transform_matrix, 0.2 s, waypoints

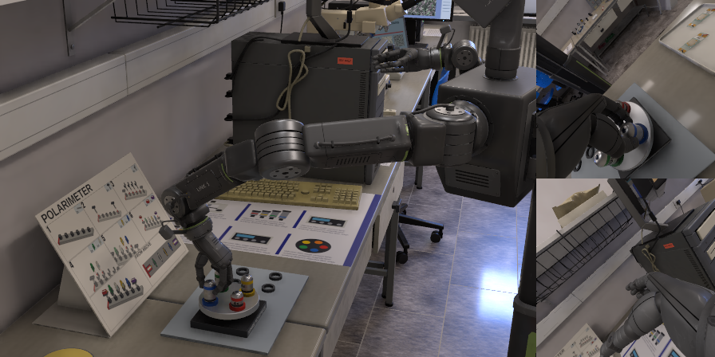R 443 -272 471, 48 86 -15, 87 -49 -6, 81, tips 13 -10 103, 18 89 104, 3 90 105, -11 90 102, -24 88 86. L 488 412 100, 19 4 -98, 95 25 19, 19, tips 14 -24 104, 20 -56 105, 5 -55 105, -9 -36 47, -18 -35 42. Base. Camera -402 1450 871, 54 -76 -36, -81 -58 0
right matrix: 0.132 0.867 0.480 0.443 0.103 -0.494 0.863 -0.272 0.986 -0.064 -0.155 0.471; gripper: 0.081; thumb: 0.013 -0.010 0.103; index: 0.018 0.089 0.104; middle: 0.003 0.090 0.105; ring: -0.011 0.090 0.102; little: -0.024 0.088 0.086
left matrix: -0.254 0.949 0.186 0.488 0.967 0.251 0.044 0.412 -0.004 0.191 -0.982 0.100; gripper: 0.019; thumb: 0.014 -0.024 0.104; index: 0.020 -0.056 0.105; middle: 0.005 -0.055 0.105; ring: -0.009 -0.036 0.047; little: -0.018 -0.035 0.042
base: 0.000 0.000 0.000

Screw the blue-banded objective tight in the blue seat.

right matrix: 0.130 0.867 0.480 0.443 0.103 -0.494 0.863 -0.272 0.986 -0.063 -0.154 0.471
left matrix: -0.264 0.947 0.184 0.488 0.965 0.259 0.047 0.413 -0.003 0.190 -0.982 0.100; gripper: 0.006; thumb: 0.014 -0.023 0.104; middle: 0.004 -0.056 0.105; little: -0.018 -0.034 0.043
